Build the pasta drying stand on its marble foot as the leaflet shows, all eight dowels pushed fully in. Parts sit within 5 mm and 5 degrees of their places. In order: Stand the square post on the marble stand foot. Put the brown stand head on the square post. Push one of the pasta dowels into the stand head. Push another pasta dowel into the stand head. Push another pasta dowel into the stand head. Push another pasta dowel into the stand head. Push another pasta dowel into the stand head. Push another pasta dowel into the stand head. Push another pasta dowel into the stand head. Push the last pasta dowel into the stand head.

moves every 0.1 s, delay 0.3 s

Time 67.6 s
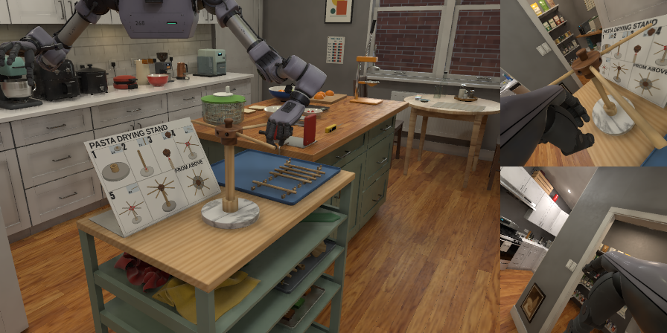C519 R323533556510578438492439421096t515488623i526605624m505606625r484606622l460602603e289532678 L521589550491599509573501568020t515470625i522435625m505436625r489460566l473463559e518537635

L509545541499494497500
L502543544497496495500
L497541544495497494500
L495541541494496494500
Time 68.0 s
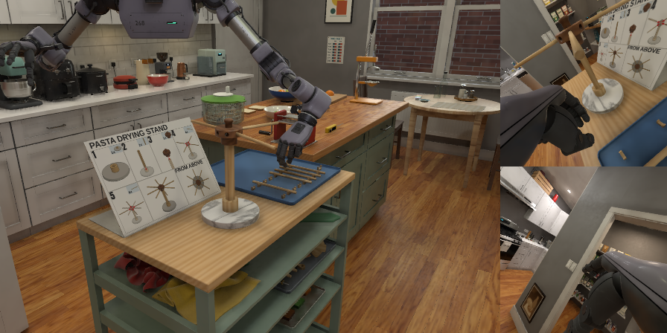C519 R323533556510578438492439421096t515488623i526605624m505606625r484606622l460602603e289532678 L529609565490599508565500576020t515470625i522435625m505436625r489460566l473463559e521539647

L496539528496497496500
L499536513498498497500
L501529503
L500522501
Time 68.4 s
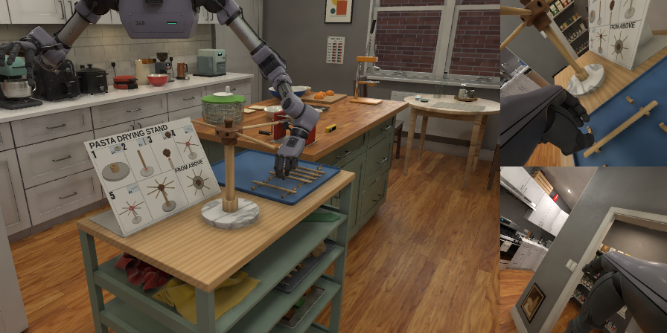C519 R323534556510578439492439421096t515488623i526605624m505606625r484606622l460602603e289532678 L528627583498600502561500579020t515470625i522435625m505436625r489460566l473463559e521541666

L500512499
L500506499
hold
L500500500
